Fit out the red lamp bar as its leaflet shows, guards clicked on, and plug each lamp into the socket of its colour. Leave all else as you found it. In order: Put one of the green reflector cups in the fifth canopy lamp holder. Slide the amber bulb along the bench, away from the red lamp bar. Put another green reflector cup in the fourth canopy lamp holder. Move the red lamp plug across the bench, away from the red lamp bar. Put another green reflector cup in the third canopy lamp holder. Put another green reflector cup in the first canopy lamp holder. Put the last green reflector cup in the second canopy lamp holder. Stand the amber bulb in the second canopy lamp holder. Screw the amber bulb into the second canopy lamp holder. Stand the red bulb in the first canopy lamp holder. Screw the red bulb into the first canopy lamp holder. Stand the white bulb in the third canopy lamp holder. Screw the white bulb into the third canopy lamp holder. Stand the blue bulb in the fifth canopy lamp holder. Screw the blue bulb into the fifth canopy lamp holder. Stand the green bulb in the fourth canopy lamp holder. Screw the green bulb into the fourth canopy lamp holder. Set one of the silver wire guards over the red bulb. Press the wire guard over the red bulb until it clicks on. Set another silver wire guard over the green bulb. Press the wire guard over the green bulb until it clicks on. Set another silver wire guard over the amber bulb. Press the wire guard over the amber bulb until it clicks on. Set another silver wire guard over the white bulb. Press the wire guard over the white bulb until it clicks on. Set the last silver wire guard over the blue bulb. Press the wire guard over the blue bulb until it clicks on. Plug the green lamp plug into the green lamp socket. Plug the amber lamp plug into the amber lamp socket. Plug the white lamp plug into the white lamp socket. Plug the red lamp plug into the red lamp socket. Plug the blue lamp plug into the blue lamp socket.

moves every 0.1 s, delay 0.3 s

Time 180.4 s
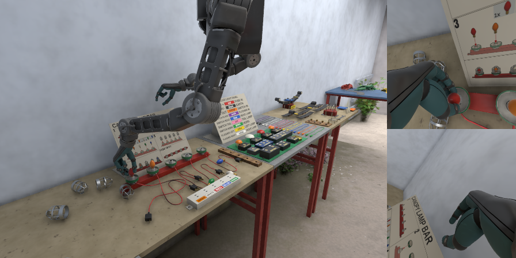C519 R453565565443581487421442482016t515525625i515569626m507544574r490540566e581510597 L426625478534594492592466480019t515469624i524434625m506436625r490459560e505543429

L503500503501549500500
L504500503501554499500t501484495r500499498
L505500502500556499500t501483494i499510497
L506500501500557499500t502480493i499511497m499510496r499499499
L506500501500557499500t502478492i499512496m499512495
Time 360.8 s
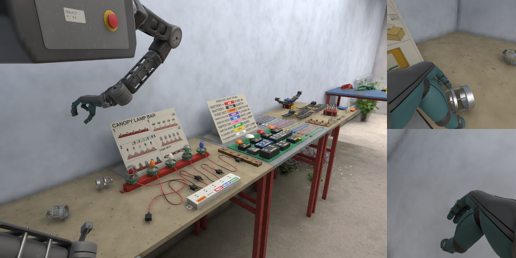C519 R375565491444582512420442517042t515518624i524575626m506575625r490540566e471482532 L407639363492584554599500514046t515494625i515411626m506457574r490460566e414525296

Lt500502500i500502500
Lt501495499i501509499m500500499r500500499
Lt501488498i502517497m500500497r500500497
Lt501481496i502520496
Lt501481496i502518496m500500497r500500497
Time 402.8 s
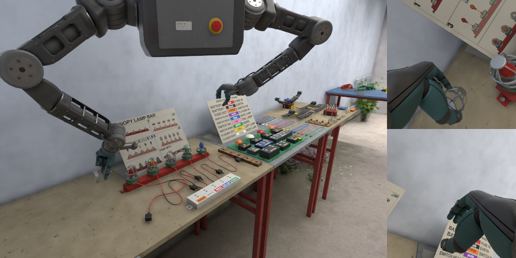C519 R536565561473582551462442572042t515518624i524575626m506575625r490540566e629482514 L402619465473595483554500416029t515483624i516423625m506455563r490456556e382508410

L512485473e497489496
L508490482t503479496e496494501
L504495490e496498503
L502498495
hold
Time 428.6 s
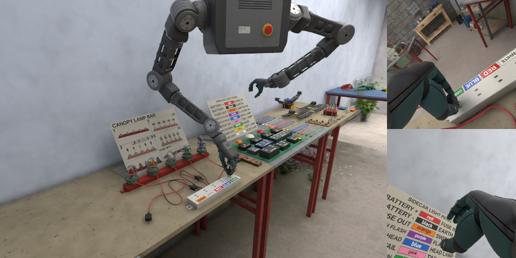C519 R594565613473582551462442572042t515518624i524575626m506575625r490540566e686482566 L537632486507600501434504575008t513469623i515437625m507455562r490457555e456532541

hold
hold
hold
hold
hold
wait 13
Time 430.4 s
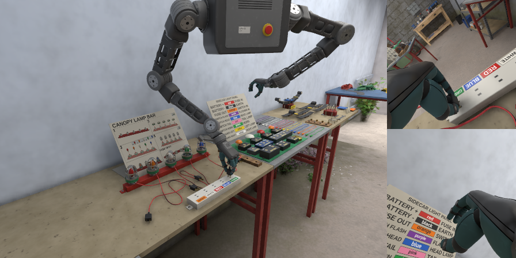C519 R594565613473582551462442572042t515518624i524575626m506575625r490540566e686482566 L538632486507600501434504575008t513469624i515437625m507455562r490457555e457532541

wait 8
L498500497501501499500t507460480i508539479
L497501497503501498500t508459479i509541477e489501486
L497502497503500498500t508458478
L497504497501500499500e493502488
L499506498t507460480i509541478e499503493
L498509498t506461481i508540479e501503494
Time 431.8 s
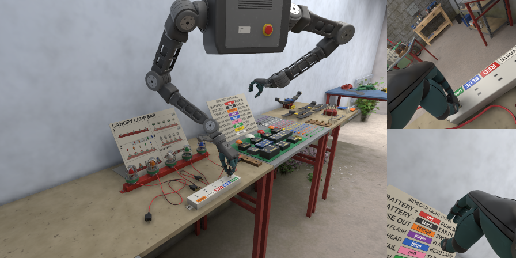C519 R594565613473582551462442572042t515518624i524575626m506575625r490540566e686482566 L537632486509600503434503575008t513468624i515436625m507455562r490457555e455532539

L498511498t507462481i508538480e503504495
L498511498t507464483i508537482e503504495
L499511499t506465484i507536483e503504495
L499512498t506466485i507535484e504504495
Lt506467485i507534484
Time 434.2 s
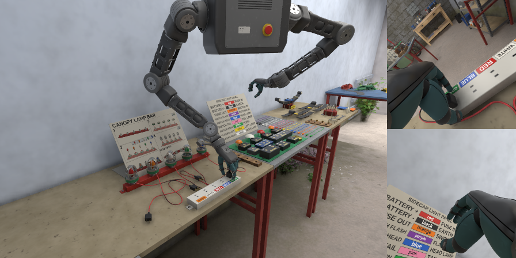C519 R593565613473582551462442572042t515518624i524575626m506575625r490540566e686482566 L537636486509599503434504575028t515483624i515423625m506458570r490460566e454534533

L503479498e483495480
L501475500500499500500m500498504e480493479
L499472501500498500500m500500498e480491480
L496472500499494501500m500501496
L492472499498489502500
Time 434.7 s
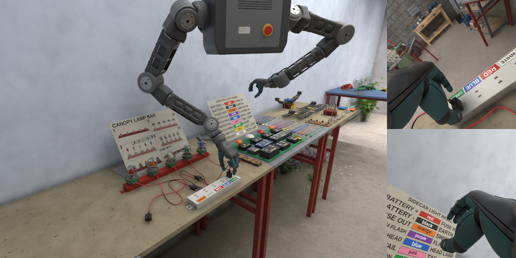C519 R593565613473582551462442572042t515518624i524575626m506575625r490540566e686482566 L537629485509600503434504575029t515483624i515423626m506455581r490460566e448533527

L485474498496483504500m500501497
L478476497495477506500m500501498
L472482496493471506500m500501498
L466488496491468506500m500501498
L461493496490466505500m500500498
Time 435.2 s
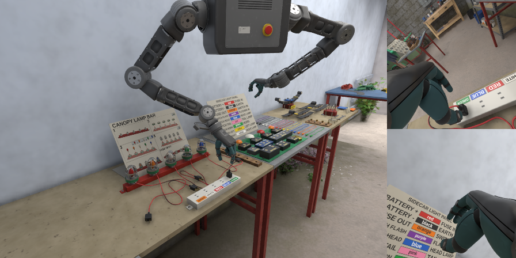C519 R593565613473582551462442572042t515518624i524575626m506575625r490540566e686482566 L532615485505600500422504562028t515483624i515423626m506456577r490460566e437526516

L459497496490466504500
L458501495490466503500m500500499
L458503495489466501500
L460508495489466500500
L462516496489466499500
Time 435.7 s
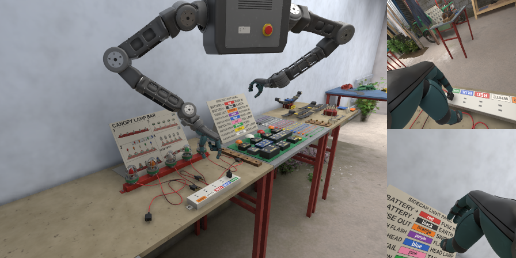C519 R593565613473582551462442572042t515518624i524575626m506575625r490540566e686482566 L514611482501599485400502510028t515483624i515423626m506456575r490460566e422507496

L468525496490467498500
L473534498491467496500
L479538497492470495500
L483538498493474496500
L488531498495480497500
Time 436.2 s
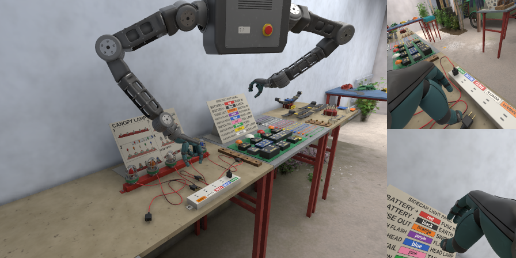C519 R593565613473582551462442572042t515518624i524575626m506575625r490540566e686482566 L496618478516594471412501453028t515483624i515423626m506456574r490460566e418497491

L493521499497487498500
L496512499498493498500
hold
L500501500500499500500
hold
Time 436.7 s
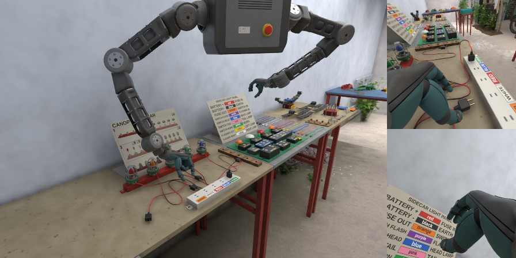C519 R593565613473582551462442572042t515518624i524575626m506575625r490540566e686482566 L490632478534590471435500424028t515483624i515423626m506456574r490460566e424509494

L500500500
Lt500499500i500501500
L502503498t501491499i501509499m500500499r500500499
L505507497500501501500t500499500i500502500m499500500r501500500
L509513495t501488498i501512498m500500499r500500498
L510517495500501501500t499503500i499497500m500500501r500500501
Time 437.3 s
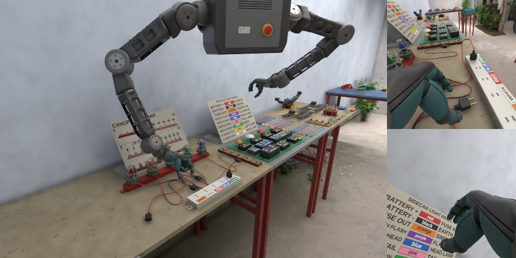C519 R593565613473582551462442572042t515518624i524575626m506575625r490540566e686482566 L489633478535589472436500423028t515483624i515424626m506456574r490460566e424510494

L509518495
L506516496t499506501r500500501
L502512498
L501508499
hold
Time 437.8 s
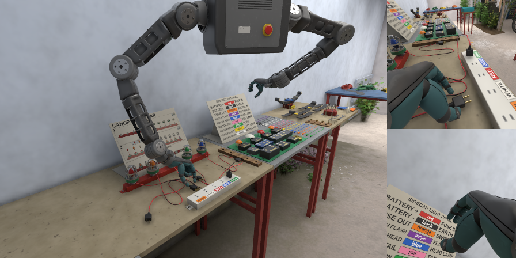C519 R593565613473582551462442572042t515518624i524575626m506575625r490540566e686482566 L493640476533590471435500424021t515478624i515428625m506457574r490460566e429517493

hold
hold
hold
Lt500487500i500511500
L501501499
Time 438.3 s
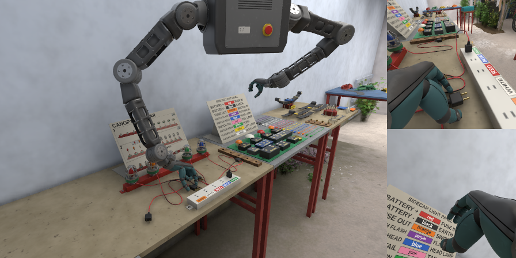C519 R593565613473582551462442572042t515518624i524575626m506575625r490540566e686482566 L494643475533590471435500424025t515481624i515426625m506456574r490460566e432520493

Li500512500
L500501499500500501500t501498499i501504499
Lt501491497i502511497m500500498r500500498
Lt502483495i503519494m500500497r500500497
Lt502480494i503521494
Lm500500497r500500497
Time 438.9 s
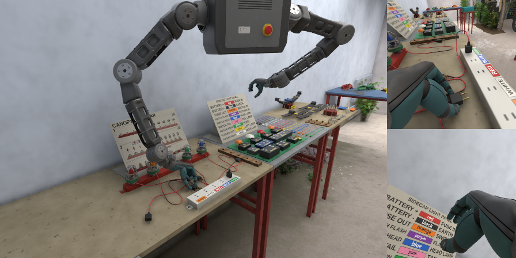C519 R593565613473582551462442572042t515518624i524575626m506575625r490540566e686482566 L494643475533590472435500424010t515470624i515433626m506456574r490460566e432520493

Lm500500497r500500497
L500499499t502481494i503520493m500500497
L500497499i503521493m500500497r500500497
L500493499
L501488500t502480493m500500497r500499497
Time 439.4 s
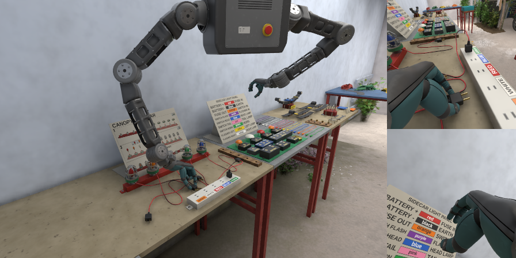C519 R593565613473582551462442572042t515518624i524575626m506575625r490540566e686482566 L494643475533590472435499424008t515469624i516435626m506456570r490460562e432520493

L501484500501499501500
L501481498503496503500m500500497r500499498
L502480495506492506500
L503481492508488510500m500499498r500499498
L504484490510484514500
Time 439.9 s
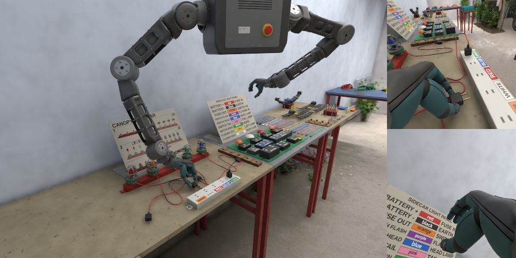C519 R593565613473582551462442572042t515518624i524575626m506575625r490540566e686482566 L494639475532590472436499423008t515469624i516436626m506456566r490459558e429516492

L505487488511480518500
L506490486511478522500
L506492485510477525500
L507494486509476526500
L507496486507476526500e540520472
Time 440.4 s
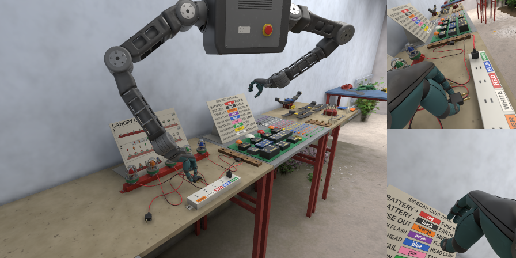C519 R593565613473582551462442572042t515518624i524575626m506575625r490540566e686482566 L495630472519598490455500411008t515469624i516436626m506455564r490458556e429509477

L508497486504476527500e545521475
L508498487502477527500
L508499487500477527500
L507500488498476527500
L507501489496476526500
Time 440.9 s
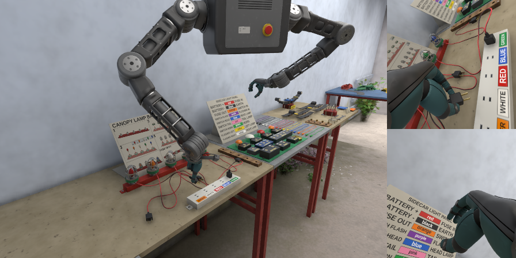C519 R593565613473582551462442572042t515518624i524575626m506575625r490540566e686482566 L496627465476597502494500400008t515469624i516436626m506455564r490458556e446516462

L507502490494476526500
L506503491492477525500
L506504492490477523500
L505505493489479520500
L503505494490482516500e541510509
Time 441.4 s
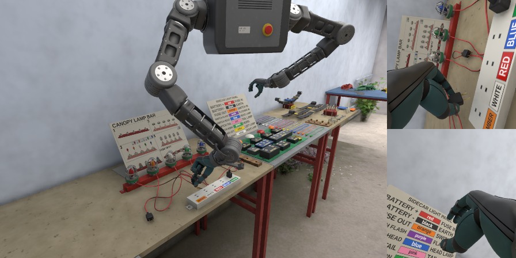C519 R593565613473582551462442572042t515518624i524575626m506575625r490540566e686482566 L498627457440577479535501406008t515469624i516436626m506455564r490458556e473524454

L502504495491487512500
L501503496494491508500
L500502499497495504500
L500501500499498502500
hold
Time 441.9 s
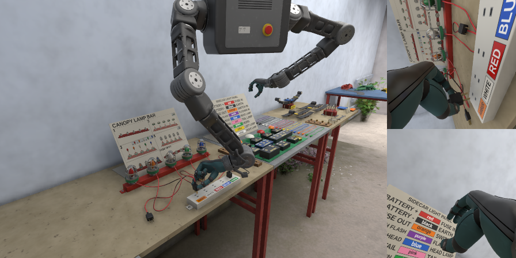C519 R593565613473582551462442572042t515518624i524575626m506575625r490540566e686482566 L500627451432549445563501423008t515469624i516436626m506455564r490458556e495529458

L500500500
hold
hold
hold
L501502501
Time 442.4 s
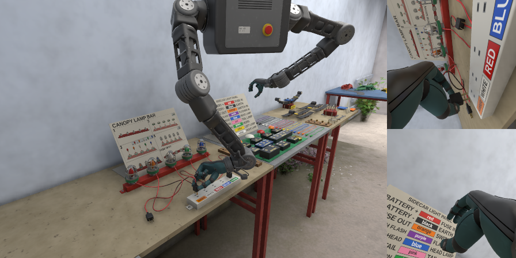C519 R593565613473582551462442572042t515518624i524575626m506575625r490540566e686482566 L500628451433545441567502426008t515469624i516436626m506455564r490458556e498531460

L501505501
L502509501
L501510501
L501508501
L500506501
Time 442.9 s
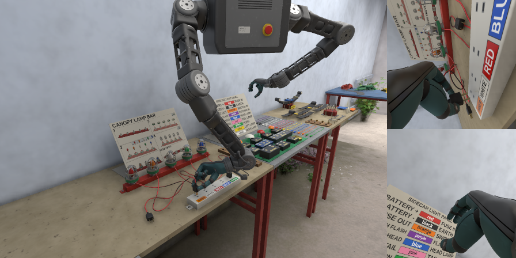C519 R593565613473582551462442572042t515518624i524575626m506575625r490540566e686482566 L500628451433545441567502425008t515469624i516436626m506455564r490458556e498531460

hold
hold
hold
hold
L500500499503500497500t505472489i505529488r500499500
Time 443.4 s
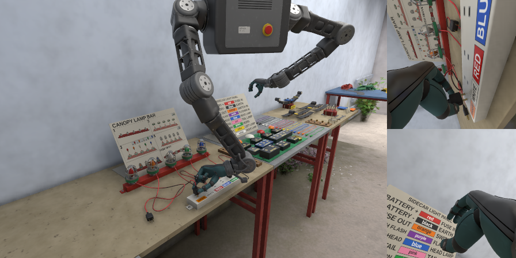C519 R593565613473582551462442572042t515518624i524575626m506575625r490540566e686482566 L500632451433544441567502425008t514468624i516436626m506455564r490458556e501533463

L500499499507500493500t505468486i505532485m500500499
L498498497513500486500t506467486i507533485
L497497497517500481500
L497495496521500477500e451478475
L498495497522500475500
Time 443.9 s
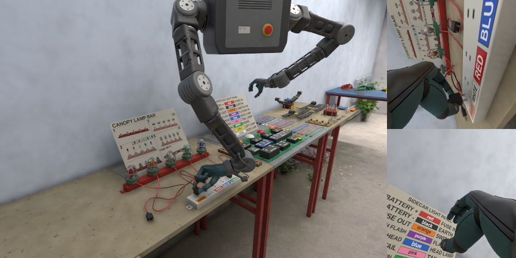C519 R593565613473582551462442572042t515518624i524575626m506575625r490540566e686482566 L500632451435550443567502426008t514468624i515436626m507455563r490457556e499531461

L498495497523500473500t505470487i506531486
L498496497523500474500t505472488i506529487
L497497496523501475500t503472489i505528488
L497498496521500477500i505528489
L497498496516500482500
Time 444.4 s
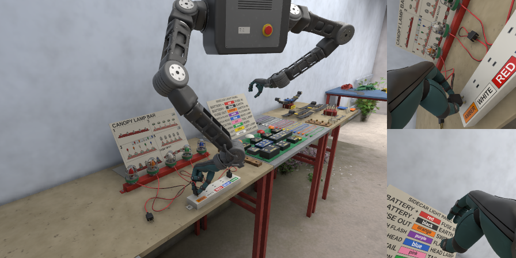C519 R593565613473582551462442572042t515518624i524575626m506575625r490540566e686482566 L500632451461586467568503426008t515468624i515436625m507455563r490457556e477521450

L499499498510500488500t504473490
L500500499505500494500t504474490i503527489
L501500500t504476491i503526490
Lt503478492i501524491
hold
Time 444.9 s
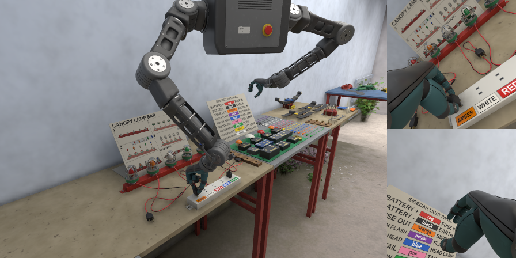C519 R593565613473582551462442572042t515518624i524575626m506575625r490540566e686482566 L499631450492600497568503427008t513468624i516435626m507455563r490457556e465515449

hold
Li504523492
L500500500499500500500t504479493
L501500501498500501500
L501501502497500502500t503479493i502523492
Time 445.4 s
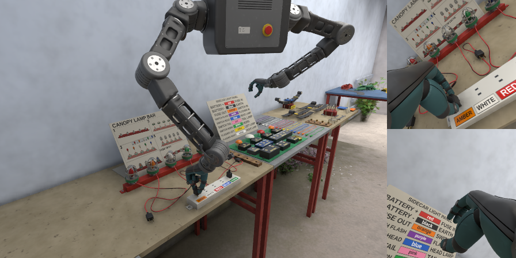C519 R593565613473582551462442572042t515518624i524575626m506575625r490540566e686482566 L499631450494600498568503427008t514468624i515435626m507455562r490457556e464515449

L502504501
L501506501
L500509500
L500510500t504480493i504521493
L501511500
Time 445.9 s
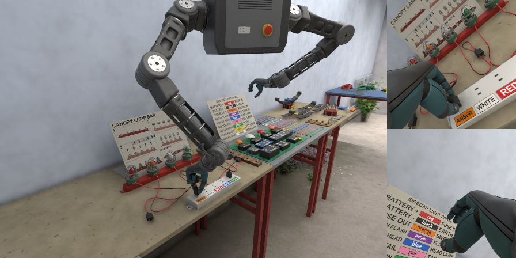C519 R593565613473582551462442572042t515518624i524575626m506575625r490540566e686482566 L500632450492600495568502427008t513469624i515436626m507455562r490457556e465515449

L500510500t504478493i504523492
Lt504475491i504527490e502506505
L500506500t504472488i504530487
Lt504471488i502531486
hold
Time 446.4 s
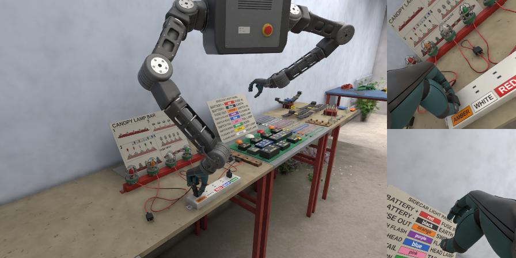C519 R593565613473582551462442572042t515518624i524575626m506575625r490540566e686482566 L500634450492600496568502427008t514468624i516435626m506455562r490457556e467517449

Lt504469487i502534485
Li502534484
Lt503479492i501525490m500501503r500501502
Lt503499499i500505498m500502507r500503506
Lt502514500i499491499m500500508r500502506
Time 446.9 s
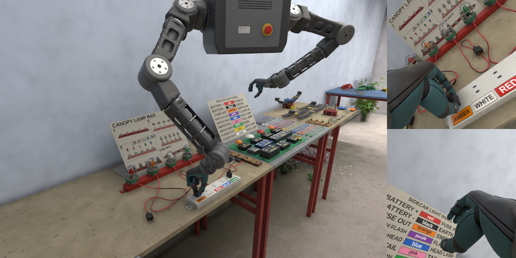C519 R593565613473582551462442572042t515518624i524575626m506575625r490540566e686482566 L499634450492600496568502427007t514467624i518435626m506455562r490457556e466517450

Lt503516501i500488500m500500507r500503507
Lt502517500i500487500m500500506r500501506
Lt501507500i500492500m499500508
Lt500501500m499499508r500499502
Lm499499508
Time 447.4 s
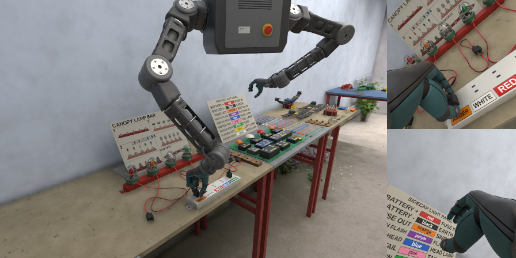C519 R593565613473582551462442572042t515518624i524575626m506575625r490540566e686482566 L500635450493600495568502427019t515477624i515429625m507456568r490460562e467518450

L498501501i500502500m500498506
L498498502
L497494502
L497489502
L497483502i500501500m500499502
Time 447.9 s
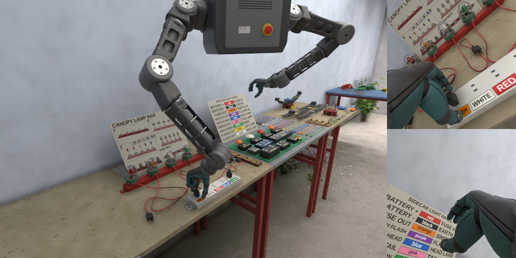C519 R593565613473582551462442572042t515518624i524575626m506575625r490540566e686482566 L500635450493600495568502427029t515483624i515421625m506457575r490460566e467518450

L498479501
L499476501500501500500m500500499
L499475502501503499500m500500498
L498477507502507497500
L497480511503511496500m500501498
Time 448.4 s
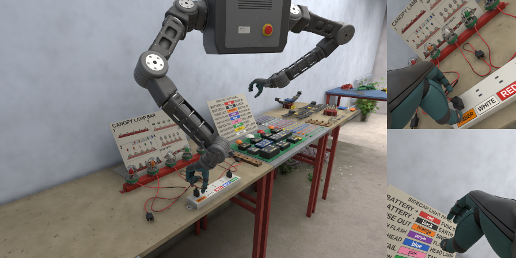C519 R593565613473582551462442572042t515518624i524575626m506575625r490540566e686482566 L500628451492600495568502427029t515483624i515423625m506456579r490460566e462513449

L495486518505517493500m500501498
L495491524506522491500
L492497529506527488500
L492501532505530486500m500500499
L491506533504531485500
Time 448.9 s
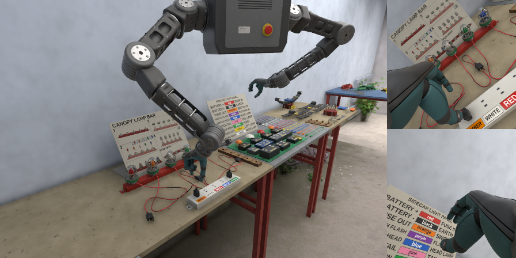C519 R593565613473582551462442572042t515518624i524575626m506575625r490540566e686482566 L499618455498600500556501417028t515483624i515424625m506456576r490460566e451507450

L492509534502532485500
L493511534500532484500
L493512535499532484500
L493516533497531484500
L493519530496531485500e485509538
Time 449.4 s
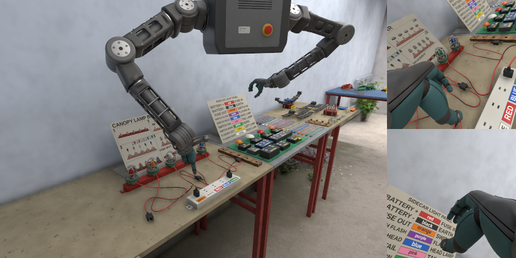C519 R593565613473582551462442572042t515518624i524575626m506575625r490540566e686482566 L496618471521598503509501400028t515483624i515424625m506457574r490460566e434502463

L494521527495529487500
L494521524494527489500
L496521520493524491500
L497519518493521493500
L498515514494517495500
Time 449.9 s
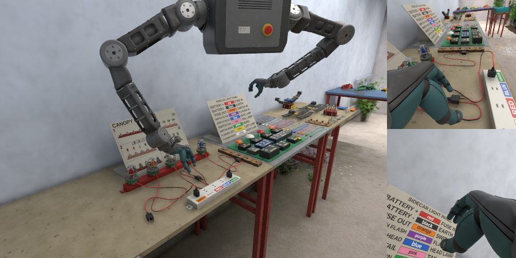C519 R593565613473582551462442572042t515518624i524575626m506575625r490540566e686482566 L493626486541589481457501410028t515483624i515424625m506457574r490460566e424503480

L498510509496512496500
L499506505498507497500
hold
hold
hold
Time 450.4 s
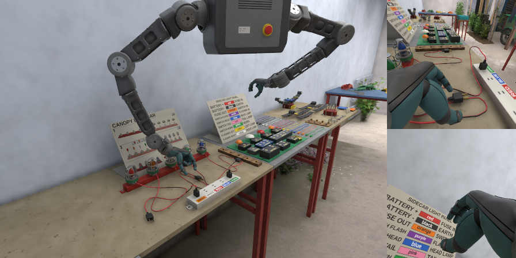C519 R593565613473582551462442572042t515518624i524575626m506575625r490540566e686482566 L492634493541581459430500429028t515483624i515424625m506457574r490460566e424512500

hold
L504502502500501501500t500499500
L508505503500502501500t501489499i501510499m500500499r500500499
L515509505500503501500t500498500i500502500m500499500r500501500
L517513504501504501500t501485497i501514497m500500499r500500499
L516515502t499504501i499497501m500500501r500500501
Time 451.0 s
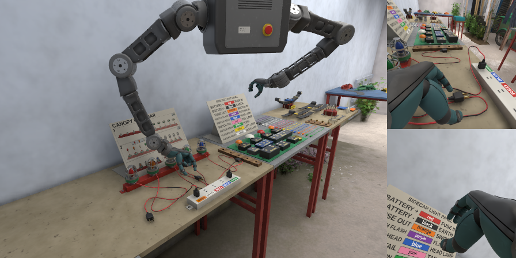C519 R593565613473582551462442572042t515518624i524575626m506575625r490540566e686482566 L492634493541581457428500431028t515483624i515424625m506457574r490460566e425513503

L510516500i499496501
L505512498t499508501
L502508498
L501504499500501501500
L500502500
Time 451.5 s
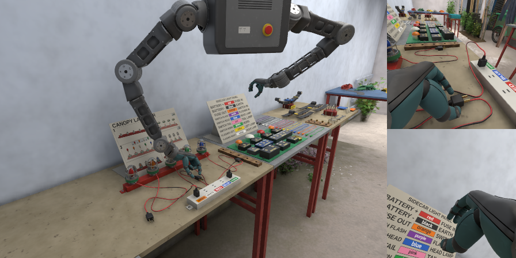C519 R593565613473582551462442572042t515518624i524575626m506575625r490540566e686482566 L499641495538582456425500434020t515477624i515429625m506456574r490460566e430520505

Lr500500499
hold
hold
L501500500t500488500i500512500
hold
Lt500489500i500512500
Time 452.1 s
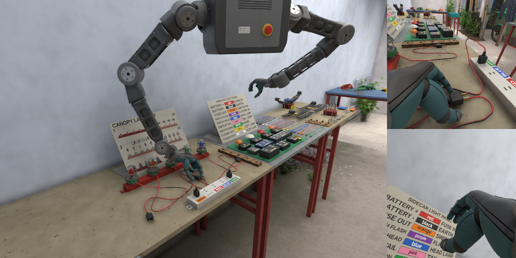C519 R593565613473582551462442572042t515518624i524575626m506575625r490540566e686482566 L500643494537582456424499435024t515480624i515426626m506456575r490460566e432521506

Lt501496499i501506498m500500499
Lt501490497i502512496m500500497r500500498
Lt502482494i503518493r500500497
Lt502480494m500500497
Lt502480493i503518494m500500497r500500497
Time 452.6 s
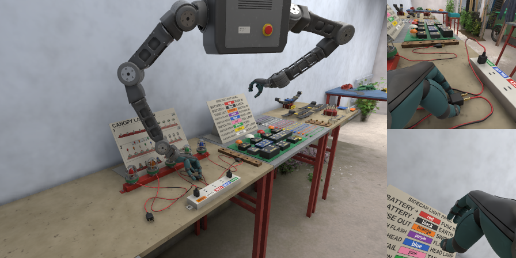C519 R593565613473582551462442572042t515518624i524575626m506575625r490540566e686482566 L500643494537582456424499435011t515472625i515436626m506456574r490460566e432521506

Lm500500497r500500497
L500499500m500500497
L500496500t502481494m500500497r500500497
L500492500
L500488500m500500497r500499497
